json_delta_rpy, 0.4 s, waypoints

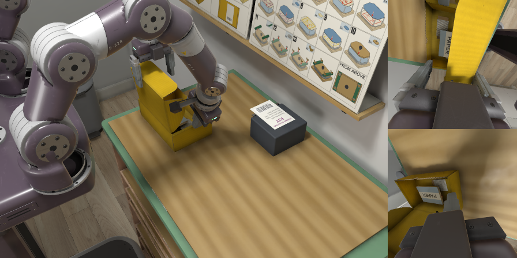R 455 -74 86, -1 42 -91, 4 -91 -42, 0. L 402 71 190, -1 0 -100, -100 -3 1, 94. Base. Camera 56 -812 814, 34 66 -67, 86 -51 -6

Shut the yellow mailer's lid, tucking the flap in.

{"right": {"position": {"x": -0.4, "y": 0.7, "z": -7.6}, "rotation": {"roll": -0.4, "pitch": 0.0, "yaw": 0.1}}, "left": {"position": {"x": 56.0, "y": 1.4, "z": -29.1}, "rotation": {"roll": 0.0, "pitch": -1.1, "yaw": 0.1}}, "base": {"forward": -0.1, "left": 0.0, "turn_left": 0.0}}
